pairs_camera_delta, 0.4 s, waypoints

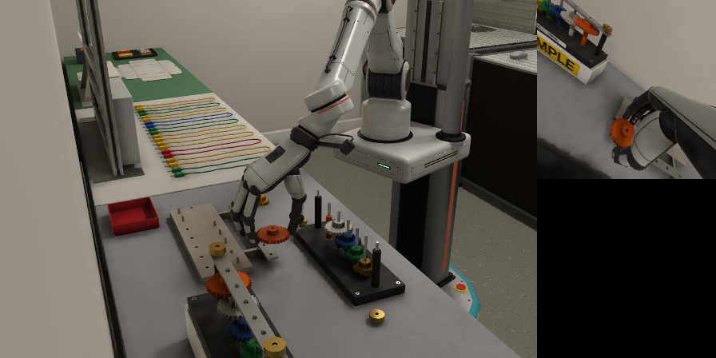R 10 109 1178, 2 91 41, -93 16 -32, 65, tips 21 24 177, 30 111 178, 5 110 178, -17 105 172, -39 108 155. Base. Camera 1452, -3 -92 -40

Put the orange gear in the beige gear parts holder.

position x=-5 y=+38 z=+12 rotation rx=-0.7 ry=-0.2 rz=+0.6 grip=-1 thumb thumb_x=+0 thumb_y=-1 thumb_z=+0 index index_x=+0 index_y=+1 index_z=+1 ring ring_x=+0 ring_y=+0 ring_z=+0 little little_x=+0 little_y=+0 little_z=+0 | base forward=+0 left=+0 turn_left=+0.0
